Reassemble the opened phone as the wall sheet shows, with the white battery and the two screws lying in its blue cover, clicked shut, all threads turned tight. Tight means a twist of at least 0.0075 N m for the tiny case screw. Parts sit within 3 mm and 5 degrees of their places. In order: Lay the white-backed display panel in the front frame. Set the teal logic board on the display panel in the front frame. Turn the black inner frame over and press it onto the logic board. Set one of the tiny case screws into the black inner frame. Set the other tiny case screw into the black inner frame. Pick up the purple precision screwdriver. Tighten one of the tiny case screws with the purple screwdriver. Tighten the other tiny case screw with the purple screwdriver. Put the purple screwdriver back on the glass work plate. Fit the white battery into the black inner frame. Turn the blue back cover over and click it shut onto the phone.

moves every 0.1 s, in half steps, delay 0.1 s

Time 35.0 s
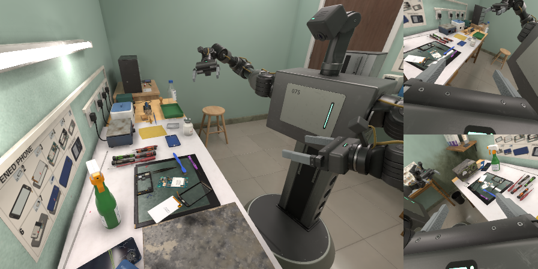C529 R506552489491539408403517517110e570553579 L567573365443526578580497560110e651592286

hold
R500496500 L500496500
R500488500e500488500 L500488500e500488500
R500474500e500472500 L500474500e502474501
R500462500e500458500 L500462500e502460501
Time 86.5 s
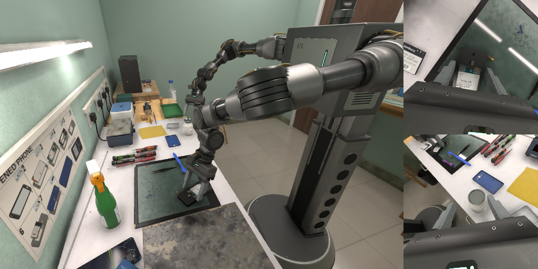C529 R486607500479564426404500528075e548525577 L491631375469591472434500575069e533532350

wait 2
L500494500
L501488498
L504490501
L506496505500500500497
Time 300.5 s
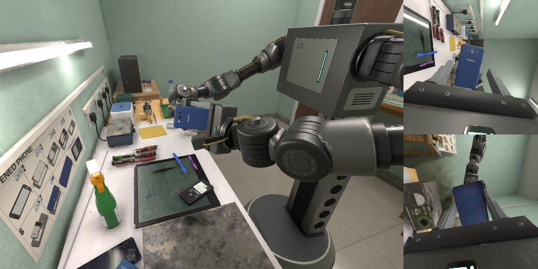C529 R500560382541479411512405528066e522563485 L496557372446517582512405528079e587522285

L502500501
hold
hold
hold
L491504516
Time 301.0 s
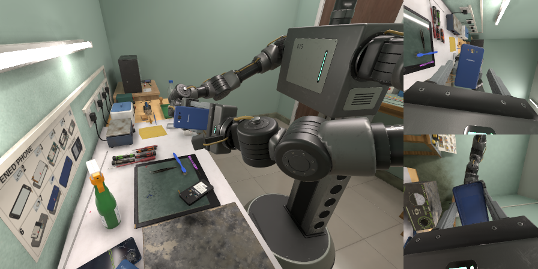C529 R500560383541479411512405528066e522563485 L496557372446517582512405528079e587522285

L481506531
L476508537
L478506531e467502517
L483504525e470498516
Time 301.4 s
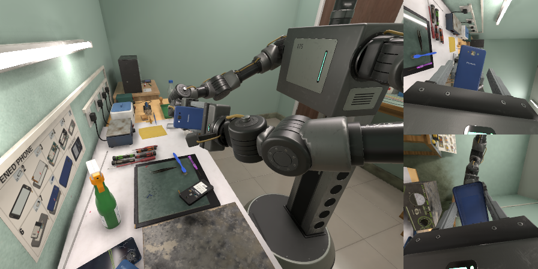C529 R500560383541479411512405528066e522563485 L493558378446518582512405528079e582523288

L490502518
L495502512
L496500507
hold
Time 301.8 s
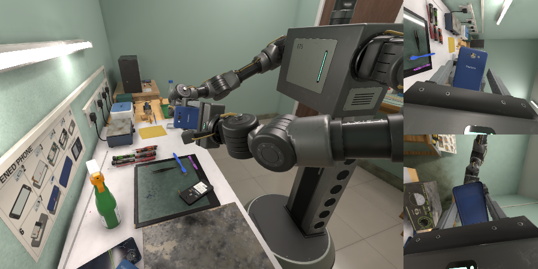C529 R500560383541479411512405528066e522563485 L491559381446517582512405528079e578523290

hold
L500500500501500498497
hold
L500500500500500500497
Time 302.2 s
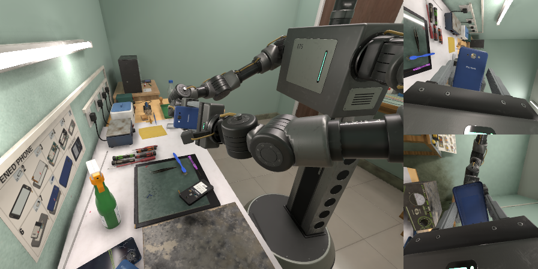C529 R500560383541479411512405528066e522563485 L490559381446517582511405528076e577524290

hold
L502500501500500500497
hold
L500498500500500500497
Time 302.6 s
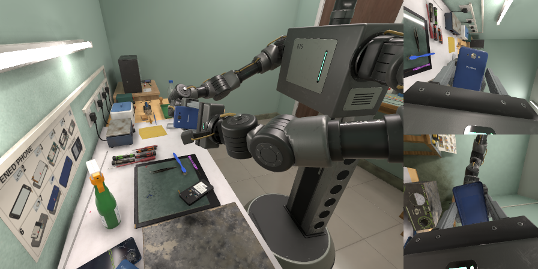C529 R500560383541479411512405528066e522563485 L490559381446517582511405528071e577524290

hold
L500500500500500500497
hold
hold
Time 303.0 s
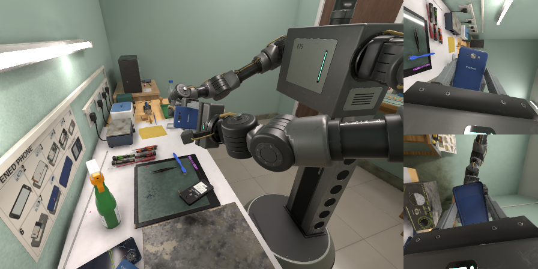C529 R500560383541479411512405528066e522563485 L490559381446517582511405528066e577524290

hold
R500498500500500500513
hold
hold
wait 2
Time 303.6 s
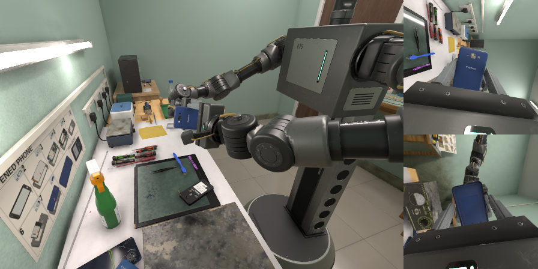C529 R500560383541479411512405528079e522563485 L490559381446517582511404527066e577524290

L500498500
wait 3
R493506520 L510500485497498500500
R485508545 L519506475491494495500
R491504574502492510500 L517528483478488486500
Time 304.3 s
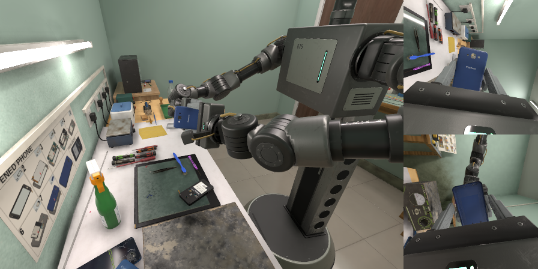C529 R500561384541479411512405528079e522563486 L491559380446518582511405528066e578523290

R507494596506484521500 L507550501465482480500
R526482607508474533500 L502568510456478475500
R542474610512468542500 L502578510451476471500e443454535
R550468607512464547500e466394579 L503584505450474472500e429450552
